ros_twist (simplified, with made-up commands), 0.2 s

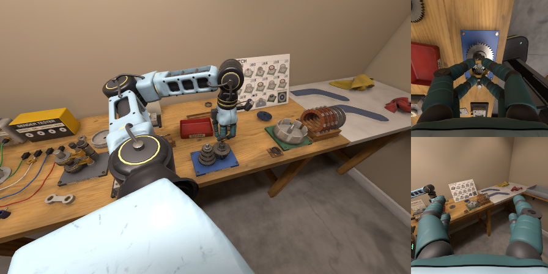R 335 -338 1349, 67 74 -7, 73 -68 -9, 112, tips 19 -66 131, 19 66 131, -19 66 131, -19 -66 131. L 336 348 1028, 0 0 -100, -25 -97 0, 9, tips 20 11 131, 19 -15 131, -19 -12 131, -19 9 131. Base. Head 59 46. Camera 93 69 1395, 36 60 -72, 86 -51 0

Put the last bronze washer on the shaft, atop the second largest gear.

right_twist: {linear: {x: 0.000, y: 0.000, z: 0.000}, angular: {x: 0.00, y: 0.00, z: 0.00}}
right_gripper: {position: 0.112}
right_thumb: {thumb_x: 0.000, thumb_y: 0.000, thumb_z: 0.000}
right_index: {index_x: 0.000, index_y: 0.000, index_z: 0.000}
right_middle: {middle_x: 0.000, middle_y: 0.000, middle_z: 0.000}
right_ring: {ring_x: 0.000, ring_y: 0.000, ring_z: 0.000}
left_twist: {linear: {x: -0.001, y: 0.001, z: -0.047}, angular: {x: 0.00, y: 0.00, z: 0.00}}
left_gripper: {position: 0.000}
left_thumb: {thumb_x: -0.002, thumb_y: 0.014, thumb_z: 0.003}
left_index: {index_x: 0.000, index_y: -0.020, index_z: 0.009}
left_middle: {middle_x: 0.000, middle_y: -0.021, middle_z: 0.007}
left_ring: {ring_x: 0.000, ring_y: 0.018, ring_z: 0.007}
cmd_vel: {linear: {x: 0.000, y: 0.000}, angular: {z: 0.00}}
head: {pan: 0.00, tilt: 0.00}
